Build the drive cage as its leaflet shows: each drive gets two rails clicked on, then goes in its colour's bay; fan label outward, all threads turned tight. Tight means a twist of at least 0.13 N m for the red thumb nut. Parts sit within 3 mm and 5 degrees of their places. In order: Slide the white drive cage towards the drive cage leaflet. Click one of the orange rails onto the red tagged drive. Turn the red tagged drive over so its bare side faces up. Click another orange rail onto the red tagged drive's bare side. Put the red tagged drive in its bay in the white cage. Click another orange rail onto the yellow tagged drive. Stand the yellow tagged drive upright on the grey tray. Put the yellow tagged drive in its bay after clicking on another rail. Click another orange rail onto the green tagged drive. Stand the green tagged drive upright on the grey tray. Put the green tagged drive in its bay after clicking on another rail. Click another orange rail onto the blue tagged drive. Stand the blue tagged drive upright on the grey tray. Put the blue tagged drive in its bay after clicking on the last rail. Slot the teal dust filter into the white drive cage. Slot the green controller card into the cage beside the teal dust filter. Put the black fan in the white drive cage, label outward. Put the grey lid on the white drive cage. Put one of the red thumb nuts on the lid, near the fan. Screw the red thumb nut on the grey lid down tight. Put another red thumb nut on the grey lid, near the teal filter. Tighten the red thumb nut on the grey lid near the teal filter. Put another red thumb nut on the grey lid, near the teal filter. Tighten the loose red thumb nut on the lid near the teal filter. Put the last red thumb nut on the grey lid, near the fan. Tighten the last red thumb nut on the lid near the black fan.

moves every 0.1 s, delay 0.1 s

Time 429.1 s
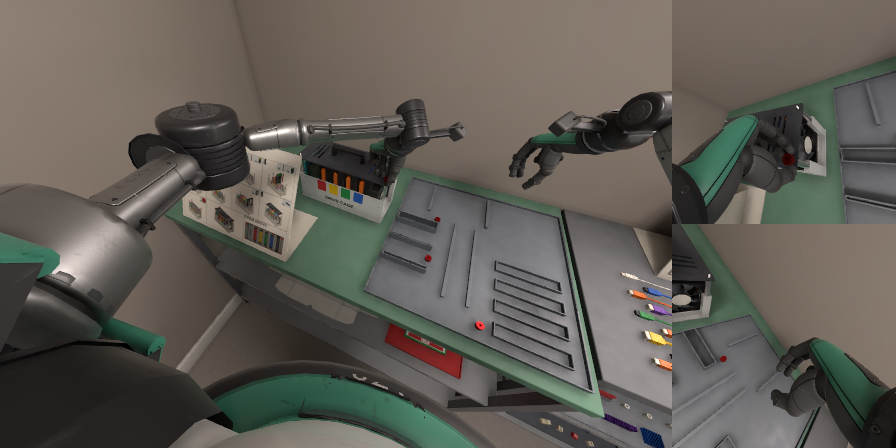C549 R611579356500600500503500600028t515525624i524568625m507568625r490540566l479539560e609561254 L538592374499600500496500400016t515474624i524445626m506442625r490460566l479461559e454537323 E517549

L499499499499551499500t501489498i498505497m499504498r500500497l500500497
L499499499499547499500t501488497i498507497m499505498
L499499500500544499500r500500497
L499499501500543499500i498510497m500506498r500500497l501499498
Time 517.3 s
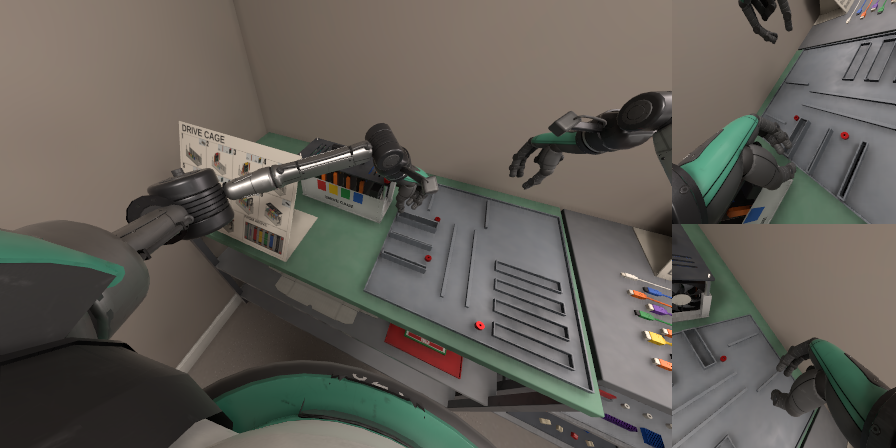C549 R611579356500600500503500600028t515525624i524568625m507568625r490540566l479539560e609561254 L549599350500600500416500445023t515471624i524434625m506434625r490460566l479461560e445560317 E517549

L520530456500488500500e519518489
L520531456500488500500
L521531456500488500500
L520530457500489501500
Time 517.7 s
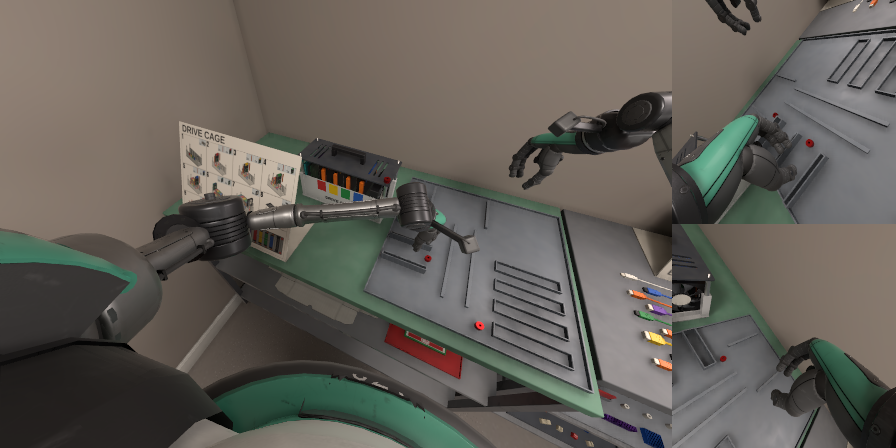C549 R611579356500600500503500600028t515525624i524568625m507568625r490540566l479539560e609561254 L556611333500600500426500432025t515473624i524433626m506433626r490460566l478461560e453569312 E517549

L516522466500491501500
L510515477500494500500
L505508489500497500500
hold
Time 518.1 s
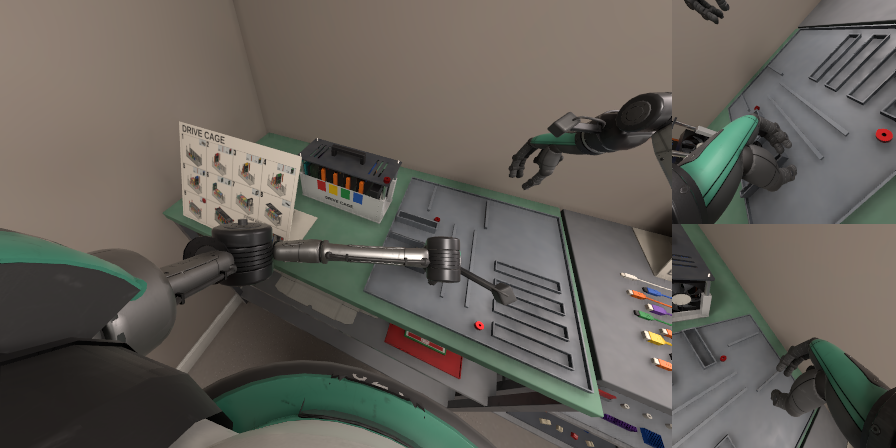C549 R611579356500600500503500600028t515525624i524568625m507568625r490540566l479539560e609561254 L564623316500600500438500421025t515473624i524433626m506433626r490460566l478461560e462576305 E517549

hold
L499500500
hold
hold
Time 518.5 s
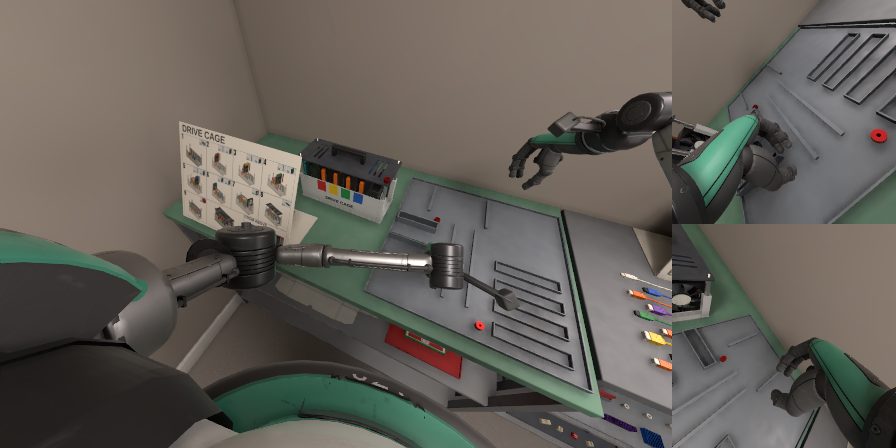C549 R611579356500600500503500600028t515525624i524568625m507568625r490540566l479539560e609561254 L564623315500600500439500421025t515473624i524433626m506433626r490460566l478461560e463576304 E517549

B500501496
B500503484
B501505467
B501507452
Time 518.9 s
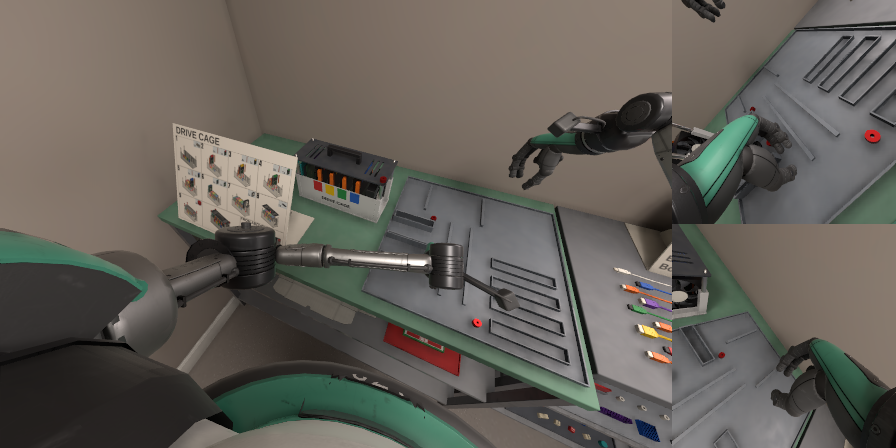C549 R611579356500600500503500600028t515525624i524568625m507568625r490540566l479539560e609561255 L564623315500600500439500421025t515473624i524433626m506433626r490460566l478461560e462576303 E517549

B501509442
B501510436
B501510436
B501509442
